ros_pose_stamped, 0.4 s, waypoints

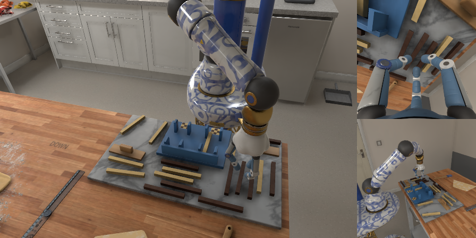R 508 162 61, -1 0 -100, 5 100 0, 24, tips 0 -20 146, 18 10 147, -17 10 147. Base. Camera 1013 133 625, -74 -24 -63, -29 96 -3
pose: {position: {x: 0.5080, y: 0.1619, z: 0.0606}, orientation: {x: -0.026, y: -1.000, z: 0.002, w: 0.002}}
gripper: {position: 0.0242}
thumb: {thumb_x: 0.0000, thumb_y: -0.0200, thumb_z: 0.1462}
index: {index_x: 0.0177, index_y: 0.0100, index_z: 0.1469}
middle: {middle_x: -0.0172, middle_y: 0.0101, middle_z: 0.1467}
base: {forward: 0.0000, left: 0.0000, turn_left: 0.000}

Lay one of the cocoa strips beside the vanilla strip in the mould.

pose: {position: {x: 0.5075, y: 0.1597, z: 0.0334}, orientation: {x: -0.030, y: -1.000, z: -0.002, w: -0.001}}
gripper: {position: 0.0243}
thumb: {thumb_x: 0.0000, thumb_y: -0.0198, thumb_z: 0.1462}
index: {index_x: 0.0162, index_y: 0.0090, index_z: 0.1469}
middle: {middle_x: -0.0158, middle_y: 0.0091, middle_z: 0.1468}
base: {forward: -0.0001, left: -0.0001, turn_left: 0.000}
